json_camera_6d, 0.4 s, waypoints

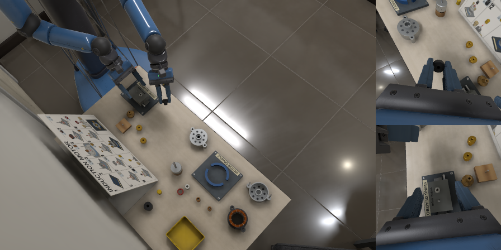R -220 -150 1449, 54 70 47, -71 68 -21, 70. L -92 -102 1390, 13 91 40, -99 12 5, 23. Base. Camera 2146, -9 -37 -92
{"right": {"position": [-0.220, -0.150, 1.449], "rotation": [0.465, 0.222, -0.857, -0.705, 0.678, -0.207], "gripper": 0.070}, "left": {"position": [-0.092, -0.102, 1.390], "rotation": [0.003, 0.399, -0.917, -0.991, 0.124, 0.050], "gripper": 0.023}, "base": [0.000, 0.000, 0.000]}

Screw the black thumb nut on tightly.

{"right": {"position": [-0.292, -0.150, 1.433], "rotation": [0.462, 0.222, -0.859, -0.712, 0.671, -0.209], "gripper": 0.070}, "left": {"position": [-0.149, -0.130, 1.408], "rotation": [-0.012, 0.672, -0.740, -0.994, 0.073, 0.082], "gripper": 0.015}, "base": [0.000, 0.000, 0.000]}
